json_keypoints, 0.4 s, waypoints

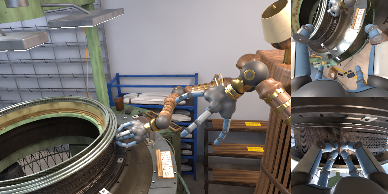R 928 -141 220, 92 -19 -34, 38 68 63, 20, tips 0 -20 179, 20 0 179, 0 20 179, -20 0 179. L 602 257 510, 48 -43 -76, -70 -71 -4, 195, tips 0 110 179, 110 0 179, 0 -110 179, -110 0 179. Camera 906 1032 996, -12 -90 -41, -98 17 -7
{"right": {"points": [817.3, -118.6, 261.2, 920.1, -155.1, 207.0, 935.3, -127.6, 232.6], "thumb": [0.0, -19.9, 178.8], "index": [20.5, 0.2, 179.2], "middle": [-0.3, 20.2, 178.6], "ring": [-19.7, -0.2, 179.0]}, "left": {"points": [543.7, 308.3, 601.2, 526.1, 180.3, 504.8, 677.2, 333.5, 514.3], "thumb": [0.0, 109.8, 178.8], "index": [109.9, 0.0, 178.8], "middle": [0.0, -109.9, 178.8], "ring": [-109.9, 0.0, 178.8]}}

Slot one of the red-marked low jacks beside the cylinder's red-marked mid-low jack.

{"right": {"points": [812.8, -129.3, 258.3, 913.5, -162.4, 198.5, 929.6, -136.0, 224.8], "thumb": [0.0, -20.5, 178.8], "index": [20.3, 0.2, 179.2], "middle": [-0.4, 20.0, 178.6], "ring": [-19.3, -0.4, 178.9]}, "left": {"points": [543.6, 308.3, 601.2, 526.1, 180.4, 504.7, 677.2, 333.6, 514.5]}}
